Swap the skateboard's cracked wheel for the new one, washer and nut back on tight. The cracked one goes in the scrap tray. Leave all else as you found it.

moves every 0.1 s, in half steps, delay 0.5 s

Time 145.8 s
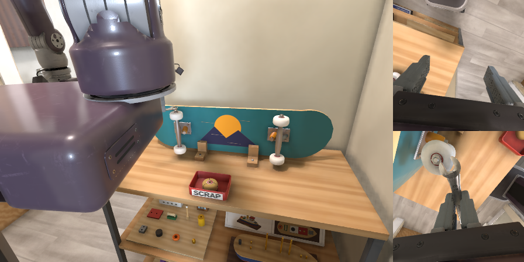C524 R457565442500600500540500408014e463460394 L398556402500600500401500512094e391434378

R509498504
hold
hold
hold
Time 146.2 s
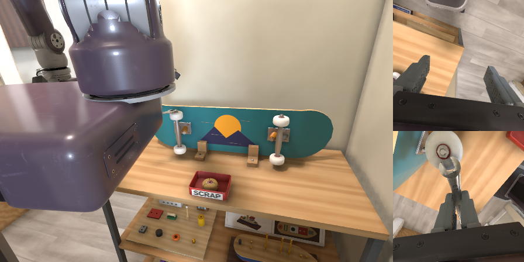C524 R456569444500600500540500408014e463463395 L398556402500600500401500512094e391434378

R506498504
R512496510500502500500
R509498513500512500500
R500498513502524499500
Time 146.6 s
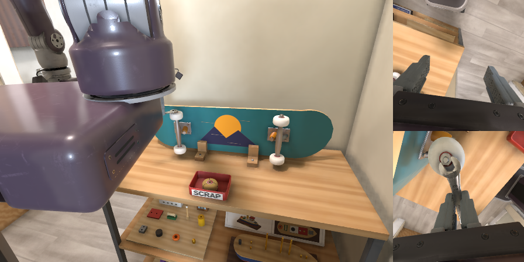C524 R458569445500600500540500408014e464463395 L398556402500600500401500512094e391434378

R496498513503532501500
R497498515503534501500
R497498515503534501500
R497498517503534501500
